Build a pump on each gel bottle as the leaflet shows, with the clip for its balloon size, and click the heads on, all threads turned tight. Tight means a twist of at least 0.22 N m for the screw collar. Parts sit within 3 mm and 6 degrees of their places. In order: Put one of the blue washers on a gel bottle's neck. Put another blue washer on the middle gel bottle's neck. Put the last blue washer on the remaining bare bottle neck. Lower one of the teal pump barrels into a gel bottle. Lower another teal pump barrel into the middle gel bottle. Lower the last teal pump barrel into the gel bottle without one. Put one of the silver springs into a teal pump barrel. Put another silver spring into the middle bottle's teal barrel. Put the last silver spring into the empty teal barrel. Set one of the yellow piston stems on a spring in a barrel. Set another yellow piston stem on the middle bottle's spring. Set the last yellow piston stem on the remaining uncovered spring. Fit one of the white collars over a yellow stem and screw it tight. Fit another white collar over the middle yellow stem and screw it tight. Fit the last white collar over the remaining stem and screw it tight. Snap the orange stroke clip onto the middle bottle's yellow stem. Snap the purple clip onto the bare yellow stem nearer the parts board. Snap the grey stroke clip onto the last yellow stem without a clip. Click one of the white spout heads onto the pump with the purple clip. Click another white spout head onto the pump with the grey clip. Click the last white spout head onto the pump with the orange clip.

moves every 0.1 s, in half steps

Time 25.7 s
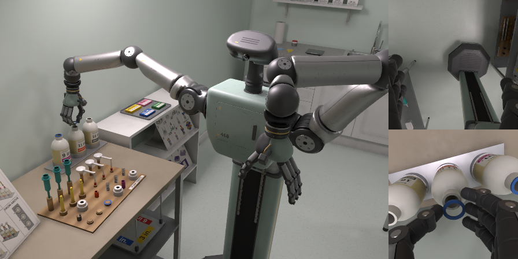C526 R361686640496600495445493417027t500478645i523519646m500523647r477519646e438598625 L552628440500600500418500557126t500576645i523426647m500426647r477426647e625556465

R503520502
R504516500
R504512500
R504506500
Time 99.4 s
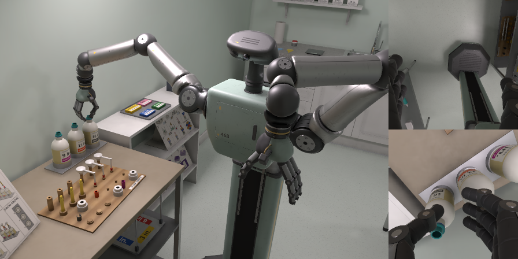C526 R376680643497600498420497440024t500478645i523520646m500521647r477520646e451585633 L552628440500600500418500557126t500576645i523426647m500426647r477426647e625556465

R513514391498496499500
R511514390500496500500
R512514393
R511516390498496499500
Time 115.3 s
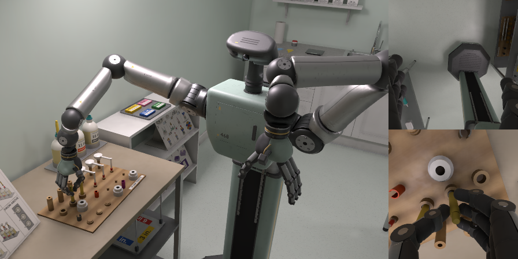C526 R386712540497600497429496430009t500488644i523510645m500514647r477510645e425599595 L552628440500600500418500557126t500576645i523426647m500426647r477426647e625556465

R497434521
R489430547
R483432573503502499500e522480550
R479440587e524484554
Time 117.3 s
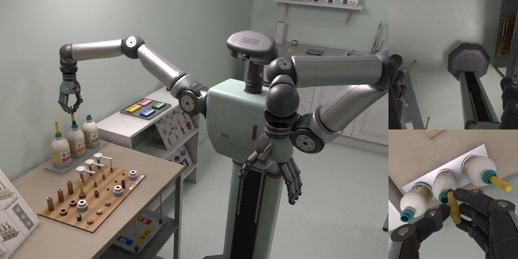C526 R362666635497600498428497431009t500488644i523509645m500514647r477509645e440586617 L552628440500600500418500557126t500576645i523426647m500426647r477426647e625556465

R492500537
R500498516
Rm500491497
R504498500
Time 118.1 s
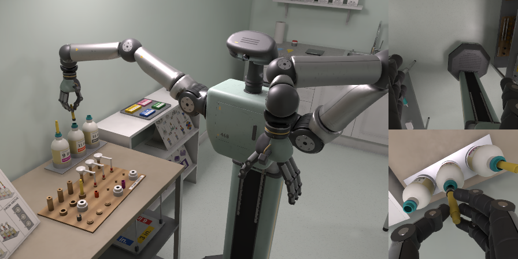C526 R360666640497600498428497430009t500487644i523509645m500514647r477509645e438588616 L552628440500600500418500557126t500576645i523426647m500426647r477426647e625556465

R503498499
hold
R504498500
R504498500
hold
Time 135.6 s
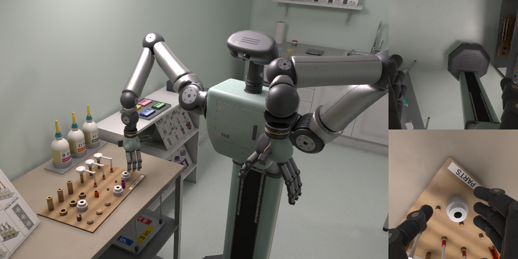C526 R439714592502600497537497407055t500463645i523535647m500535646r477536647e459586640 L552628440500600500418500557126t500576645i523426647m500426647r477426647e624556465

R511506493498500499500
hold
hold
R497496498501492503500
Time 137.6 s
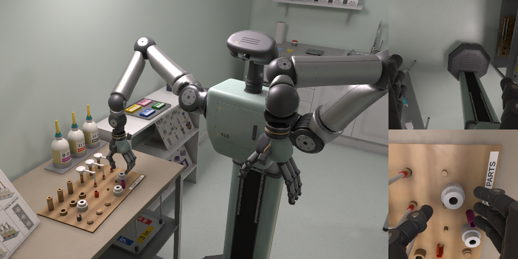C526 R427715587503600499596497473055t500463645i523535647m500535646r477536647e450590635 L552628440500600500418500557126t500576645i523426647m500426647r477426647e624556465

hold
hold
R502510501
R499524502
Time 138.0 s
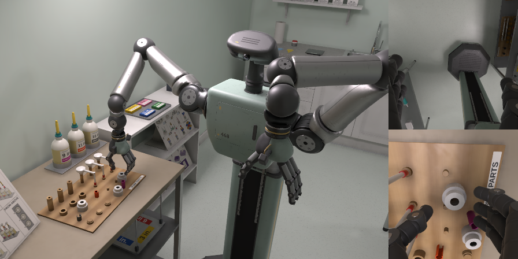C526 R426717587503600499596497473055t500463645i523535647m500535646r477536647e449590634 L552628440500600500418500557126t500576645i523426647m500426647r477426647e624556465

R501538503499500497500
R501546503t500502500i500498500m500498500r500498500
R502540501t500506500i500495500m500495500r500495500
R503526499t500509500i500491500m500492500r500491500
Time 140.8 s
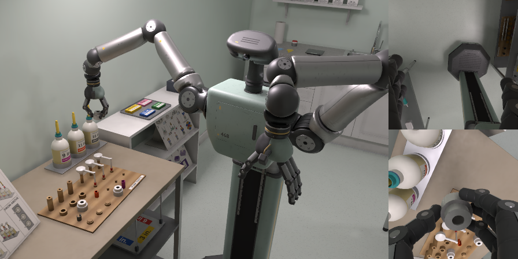C526 R389671639503600500599497517035t500477644i523516645m500529647r477518645e461570627 L552628440500600500418500557126t500576645i523426647m500426647r477426647e624556464

R453444577500482500500
R450444577500484500500
R450444577502486501500
R452446574502486501500
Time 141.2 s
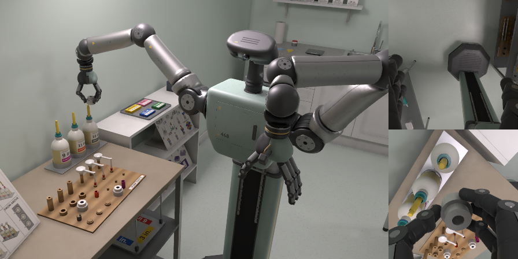C526 R377659656503600500596497529035t500477644i523516645m500529647r477518645e451573620 L552628440500600500418500557126t500576645i523426647m500426647r477426647e625556464

R457452565501488503500
R471466546
R486478529
R495488516
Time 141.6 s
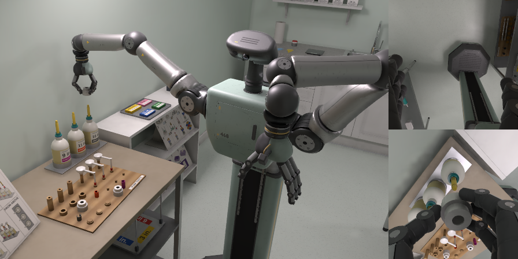C526 R371653665503600501594497533035t500477644i523516645m500529647r477518645e443581618 L552628440500600500418500557126t500576645i523426647m500426647r477426647e625556465

R500494504500500500500
R503498499
hold
hold
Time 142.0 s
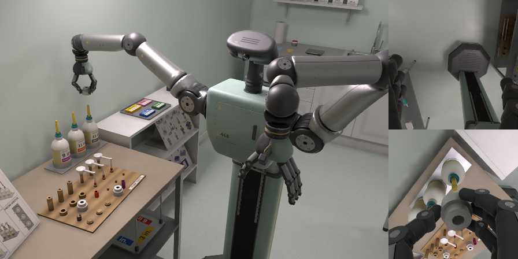C526 R371652665503600501594497533035t500477644i523516645m500529647r477518645e442582617 L552628440500600500418500557126t500576645i523426647m500426647r477426647e625556464

R503508502502500497500
R503520502504500493500
R503532502
R503540502
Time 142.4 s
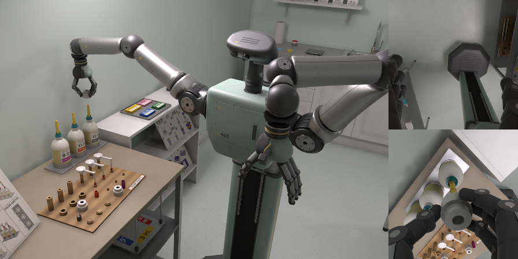C526 R371658665506600502594493533035t500477644i523516645m500529647r477518645e440584617 L552628440500600500418500557126t500576645i523426647m500426647r477426647e625556465

R506550501
R504556500500500500500
R504558500
R503556499
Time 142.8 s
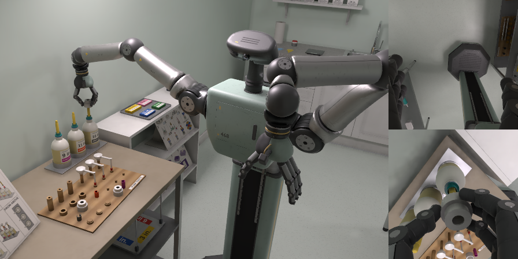C526 R371671665507600502594493533035t500477644i523516645m500529647r477518645e439588619 L552628440500600500418500557126t500576645i523426647m500426647r477426647e625556465

R503540499
R504526500
R504510500
R504502500
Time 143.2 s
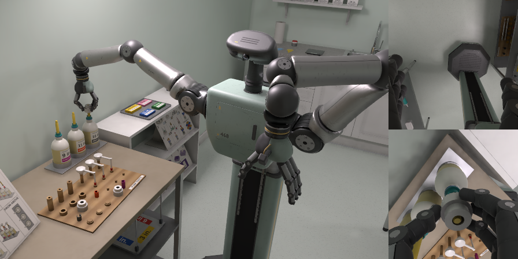C526 R371676665507600502594493533035t500477644i523516645m500529647r477518645e439590621 L552628440500600500418500557126t500576645i523426647m500426647r477426647e625556464

hold
hold
R502508501498500499500
R502518501t500517494i500498499m500478493
R502530501
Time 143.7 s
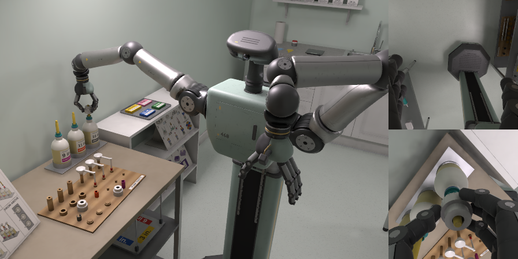C526 R371679665507600502594493533035t500477644i523516645m500529647r477518645e438592621 L552628440500600500418500557126t500576645i523426647m500426647r477426647e625556464

R502534501500500500500
R503532502
R502526501
R503520499
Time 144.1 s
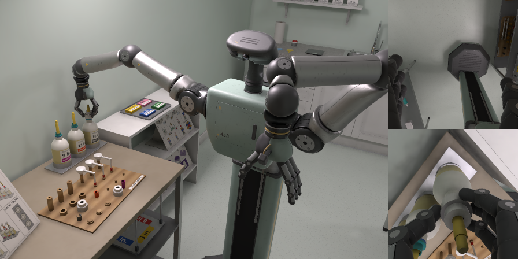C526 R371686666508600502594492533034t500477644i523516644m500529647r477518645e437596622 L552628440500600500418500557126t500576645i523426647m500426647r477426647e625556464

R503514499
hold
R504500500
hold
hold
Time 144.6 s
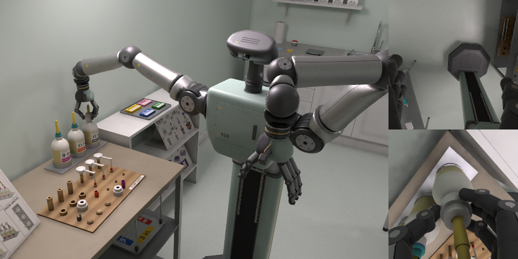C526 R371688666507600502594492533034t500477644i523516644m500529647r477518645e437597623 L552628440500600500418500557126t500576645i523426647m500426647r477426647e625556464

R502500504500548500500
R503500506500594500500
R503500506498610499500e487550506
R505500507498612499500
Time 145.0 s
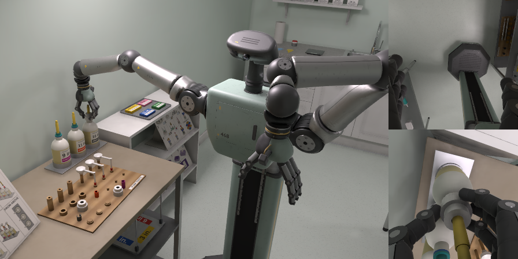C526 R371688666507600497598492479034t500477644i523516644m500529647r477518645e435603624 L552628440500600500418500557126t500576645i523426647m500426647r477426647e625556465

R505500507500614500500
R507500509500612500500
R508500507500614500500
R508500507501612498500e492536498
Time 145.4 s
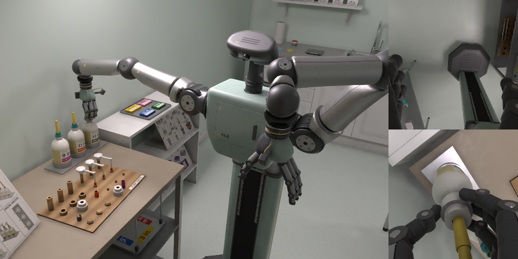C526 R371688667502600493548493413035t500477644i523517644m500529647r477518645e434611626 L552628439500600500418500557126t500576645i523426647m500426647r477426647e625556465

R508500507499612497500
R509500505498604499500
R509500505500572500500
R507500504501536498500
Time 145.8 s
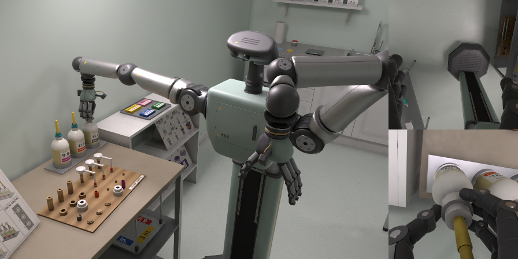C526 R372688667497600492479492403034t500478644i523517644m500530647r477519645e433617625 L552628439500600500418500557126t500576645i523426647m500426647r477426647e625556465

R507500504501520498500t500515495i500497500m500476493r500492497
R507500504500516500500
R506500506500516500500
R504498505501516498500
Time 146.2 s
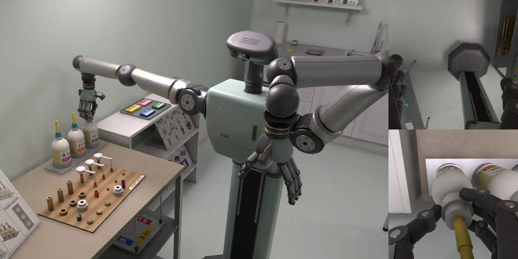C526 R372688667496600492466492407035t500478644i523517645m500530647r477519645e433618625 L552628439500600500418500557126t500576645i523426647m500426647r477426647e625556465

R504498505503516499500e511486513
R506498506502516501500e521480528
R506498506500518500500e518482525
R506498506500518500500e513490517
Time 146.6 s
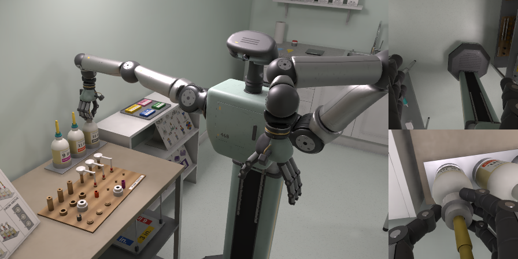C526 R373688667496600493454492412035t500478644i523517645m500530647r477518645e436615629 L552628440500600500418500557126t500576645i523426647m500426647r477426647e625556465

R506498506502516501500e514494515
R506498506502516501500e512496514
R506498506501518498500e509492512
R507498504501532498500e518488520
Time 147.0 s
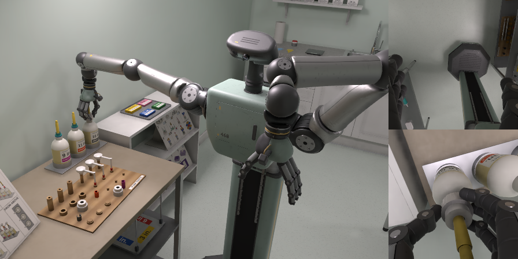C526 R373688667495600494443492418035t500478644i523517645m500530647r477518645e438613632 L552628440500600500418500557126t500576645i523426647m500426647r477426647e625556465

R507498504502554501500e533486535
R507498504502570501500e534490536
R508498502500584500500e526498527
R508498502500600500500e523506525
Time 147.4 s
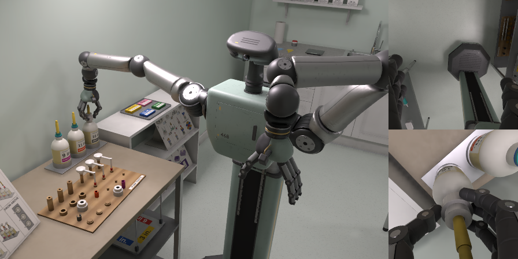C526 R373689666493600497411492455035t500477644i523517645m500530647r477518645e445611639 L552628440500600500418500557126t500576645i523426647m500426647r477426647e625556465

R507498500500612500500e518504520
R507498500500612500500
R507496500500614500500e497490498
R504498500501612498500t500515496m500478494e493470484
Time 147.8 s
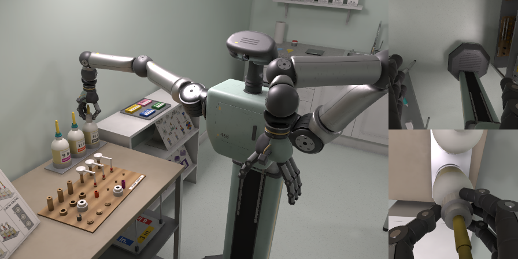C526 R373689665493600503407492537035t500477644i523517645m500530647r477518645e447611641 L552628440500600500418500557126t500576645i523426647m500426647r477426647e625556465

R506498501501582498500t500507498i500499499m500489497r500497499
Rt500501500i500501500m500501500r500501500e498484492
Rt500499500
R509498505500498500500i500501500r500501500
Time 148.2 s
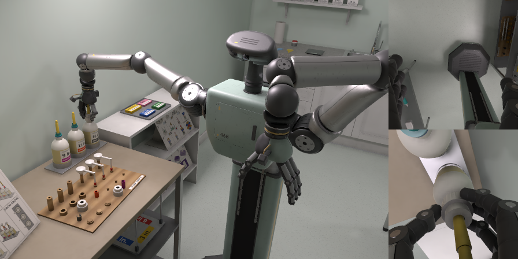C526 R373689665495600506426493567038t500476645i523518645m500532647r477520645e446607639 L552628439500600500418500557126t500576645i523426647m500426647r477426647e625556465

R507498509500468500500t500499500i500501500m500500499e503476495
R506498510499424497500t500498500i500502500m500501500r500501500e504456486
R506498506499416497500t500494499i500506500m500505500r500506500
R505498503499438497500t500489499i500513501m500508500r500511501
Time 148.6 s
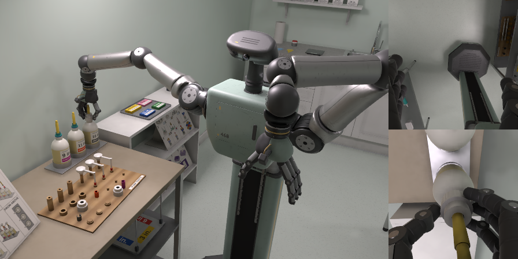C526 R373689666495600503405494531042t500473645i523523646m500533647r477521645e447601637 L552628440500600500418500557126t500576645i523426647m500426647r477426647e625556465

R502498504498456499500t500491500i500514501m500506500r500511501
R502496504500462500500t500495500i500509501m500503500
R502496504500462500500i500502500m500499500
R502498501500462500500m500498500
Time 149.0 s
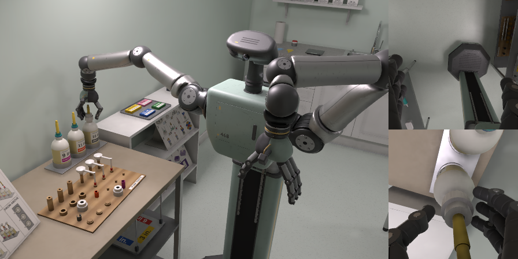C526 R373689666496600500400496500055t500466645i523534647m500539647r477532646e446599636 L552628440500600500418500557126t500576645i523426647m500426647r477426647e625556465

R502498501501444498500m500497500
R499498502502414497500m500497500
R499498502502396497500m500497500r500501500
R500498500502390497500m500497500
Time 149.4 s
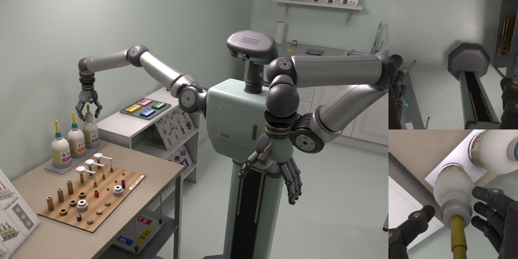C526 R373689666498600500417498444052t500466644i523533646m500535647r477532646e443597632 L552628440500600500418500557126t500576645i523426647m500426647r477426647e625556465

R502498501504388498500
R502498501503388499500
R502496501500390500500
R502498501499388502500
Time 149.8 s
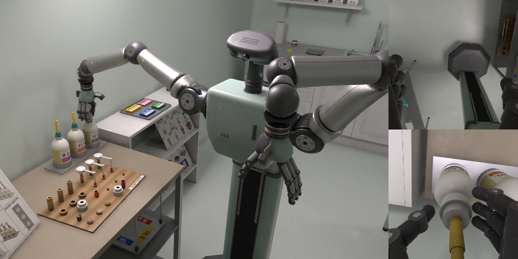C526 R372689667500600500478501402050t500466644i523533646m500534647r477533646e442593627 L552628440500600500418500557126t500576645i523426647m500426647r477426647e625556465

R500500500499392502500
R501498498501390503500
R503496499501390503500t500503500i500497500m500496499r500497500
R503498499500392500500t500507500i500493500m500492499r500493500
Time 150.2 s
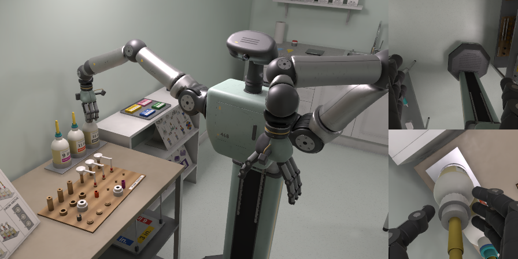C526 R372689666500600500567500426049t500466644i523533646m500533647r477532646e441590624 L552628440500600500418500557126t500576645i523426647m500426647r477426647e625556465

R502498501500420500500t500510500i500490500m500490500r500490500
R502498501499462502500t500511500i500489500m500489500r500489500
Rt500511500i500488500m500501500r500489500
Rt500503499i500500499m500497499r500501500
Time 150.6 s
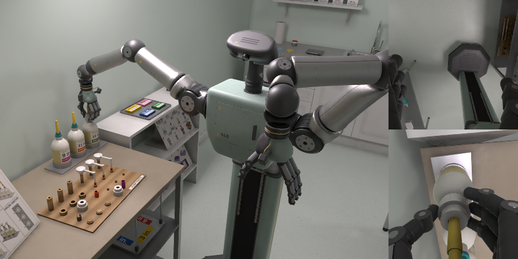C526 R372689666500600500589500455037t500473645i523521647m500528647r477520646e441590623 L552628440500600500418500557126t500576645i523426647m500426647r477426647e625556465

Rt500511496i500499499m500492498r500500499
R504498500500532500500t500518493i500497498m500486497r500496498
R504498500500576500500t500519493i500494498r500494498
R506498501500604500500t500520493i500493498m500483496r500492498
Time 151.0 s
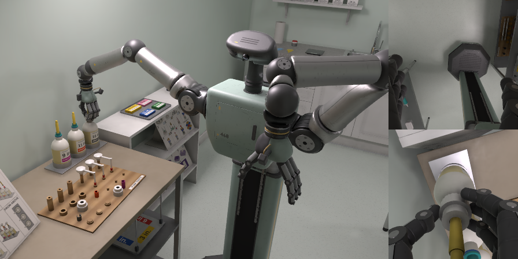C526 R372689666500600500574500433035t500476644i523518645m500529647r477520645e441590624 L552628440500600500418500557126t500576645i523426647m500426647r477426647e625556465

R506496501500614500500t500520493i500495499m500482496
R504496500500614500500m500481495
R504498500500612500500r500493498
R504496500498614499500
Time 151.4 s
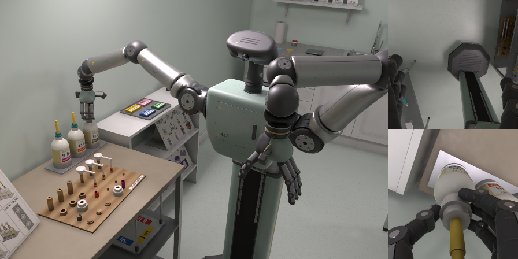C526 R372689667500600500497500400035t500476644i523516644m500529647r477519645e442593628 L552628440500600500418500557126t500576645i523426647m500426647r477426647e625556465

R504496500498610499500
R503496499501612498500e495518504
R502496501501610498500
R502496501500612500500
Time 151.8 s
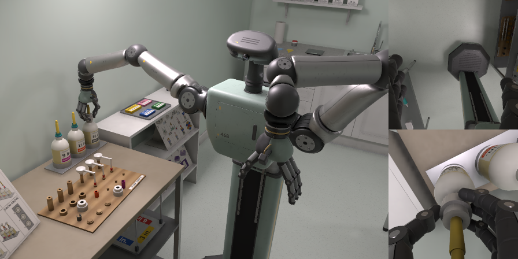C526 R373689666500600500423500437035t500476644i523516645m500529647r477518645e442598630 L552628440500600500418500557126t500576645i523426647m500426647r477426647e625556465

R502496501500612500500
R501496503500614500500
R502496504501610498500
R502496504501612498500e490518494
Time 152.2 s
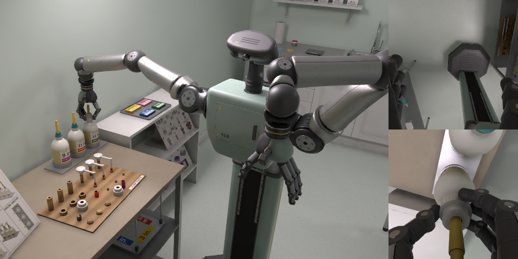C526 R373689665500600500401500517035t500476644i523516645m500529647r477518645e440605631 L552628440500600500418500557126t500576645i523426647m500426647r477426647e625556465

R502496504500612500500t500519493r500495499e497506498
R504496505500582500500t500509497i500499499m500491498r500498499
R503496506500534500500t500500499i500501500m500500501r500501500e496502495
R503496506503506499500t500499500m500501500
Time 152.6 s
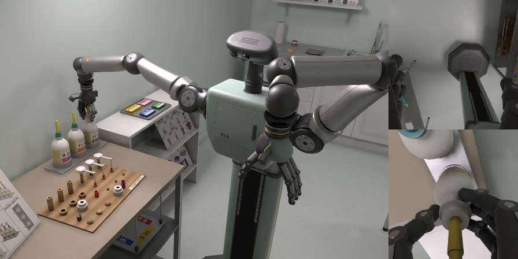C526 R372689665500600499427501568036t500474645i523516644m500529647r477518645e440606631 L552628440500600500418500557126t500576645i523426647m500426647r477426647e625556465

R506496506503496499500r500501500
R504496505502466501500t500501500i500502500m500501500r500502500
R504496505501422503500t500500499i500503500m500502500r500502500
R504498505500394500500t500496500i500507501m500505500r500506501
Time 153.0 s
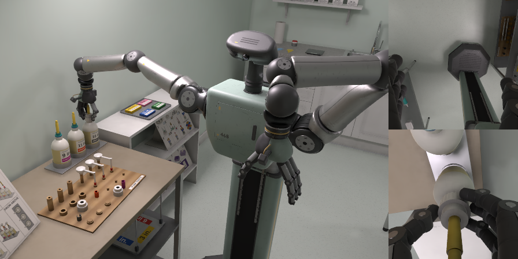C526 R372689666500600500411500546040t500472645i523518645m500530647r477520645e441603631 L552628440500600500418500557126t500576645i523426647m500426647r477426647e625556465

R504498505500388500500t500492499i500516501m500508499r500512501
R503498502500386500500t500492500i500517501m500506499r500511501
R502496501501388503500t500495500i500511501m500502500r500508501
R502498501501388503500i500503500m500499500
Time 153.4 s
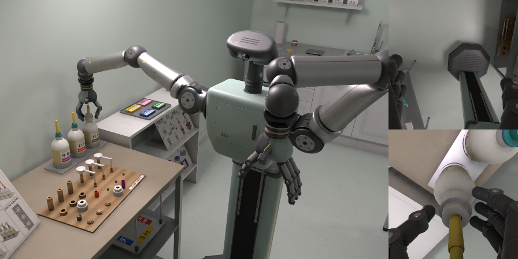C526 R372689667501600500407501463053t500466645i523535646m500537646r477531646e442597630 L552628440500600500418500557126t500576645i523426647m500426647r477426647e624556465

R502498501500388500500i500499500m500497500r500502500
R503498502500390500500i500498500m500497500
R502498501499390502500m500497500
R503498499501390503500
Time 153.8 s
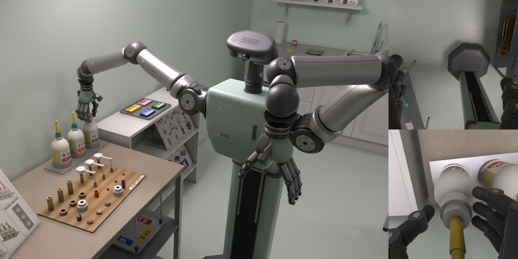C526 R372689667501600500467500406051t500465645i523533646m500534647r477533646e442593627 L552628440500600500418500557126t500576645i523426647m500426647r477426647e625556465

R503498499502390501500
R502496501500390500500
R502498501499388502500
R500498500501390503500t500503500i500497500m500496500r500496500
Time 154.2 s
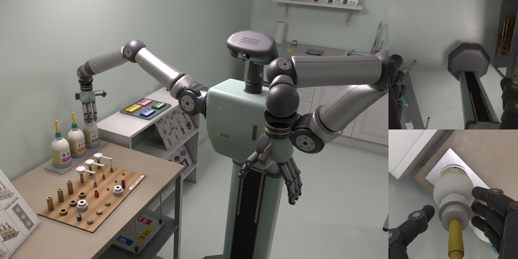C526 R372689666501600500549500413050t500465645i523533646m500533647r477533646e441590624 L552628440500600500418500557126t500576645i523426647m500426647r477426647e625556465

R500498500501390503500t500507500i500493500m500493500r500493500
R503496499500418500500t500510500i500490500m500490500r500490500
R504496500500466500500t500512500i500489500m500489500r500489500
R503498502t500512500i500489500m500501499r500489500
